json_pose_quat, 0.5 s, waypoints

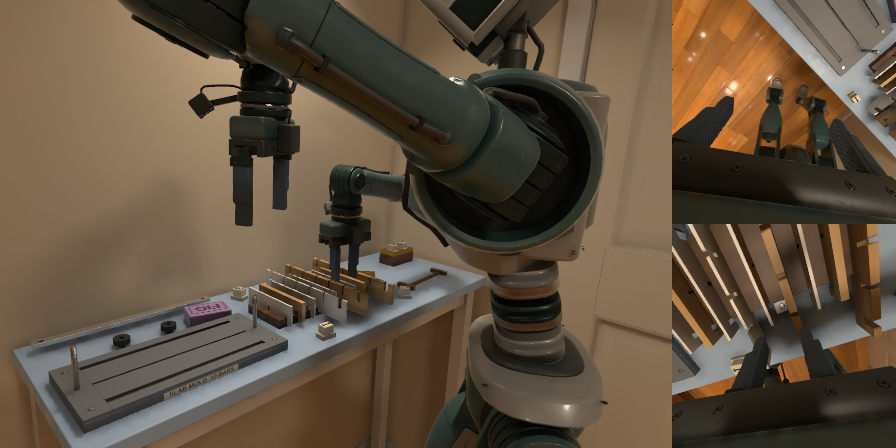R 306 -227 96, 0 -1 -100, -60 -80 1, 38. L 340 137 300, 1 0 -100, 0 -100 0, 110. Base. Camera 97 696 414, 24 -95 -21, -97 -25 4
{"right": {"position": [0.306, -0.227, 0.096], "rotation": [0.007, 0.949, -0.316, 0.000], "gripper": 0.038}, "left": {"position": [0.340, 0.137, 0.300], "rotation": [0.002, 1.000, 0.001, 0.003], "gripper": 0.110}, "base": [0.000, 0.000, 0.000]}

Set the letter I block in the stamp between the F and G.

{"right": {"position": [0.312, -0.118, 0.080], "rotation": [0.005, 0.961, -0.275, 0.002]}, "left": {"position": [0.341, 0.137, 0.300], "rotation": [-0.001, 1.000, 0.001, 0.002]}}
